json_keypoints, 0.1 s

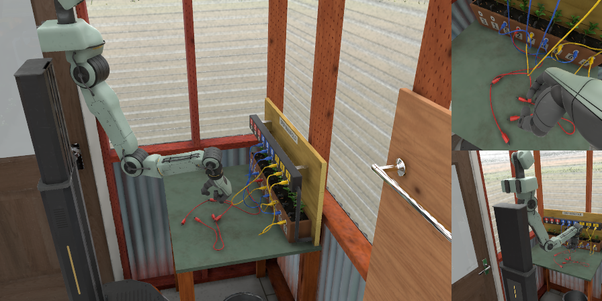R 507 -118 129, -48 32 -82, 87 5 -49, 11, tips 22 35 128, 23 78 130, 8 53 89, -13 48 80. Base. Camera 287 -1622 1121, 17 88 -45, 98 -20 -2
{"arm": {"points": [564.0, -156.1, 227.5, 493.1, -118.7, 136.8, 520.1, -117.2, 121.6], "thumb": [21.7, 34.9, 128.3], "index": [23.3, 77.5, 130.3], "middle": [8.0, 52.6, 89.5], "ring": [-13.4, 48.3, 79.8]}, "base": [0.0, 0.0, 0.000]}

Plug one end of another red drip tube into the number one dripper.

{"arm": {"points": [552.3, -160.4, 217.8, 484.1, -123.7, 124.9, 511.8, -120.2, 111.1], "thumb": [21.7, 34.4, 128.9], "index": [23.3, 77.3, 130.3], "middle": [7.9, 52.7, 89.1], "ring": [-13.4, 48.3, 79.4]}, "base": [0.1, 0.0, 0.000]}
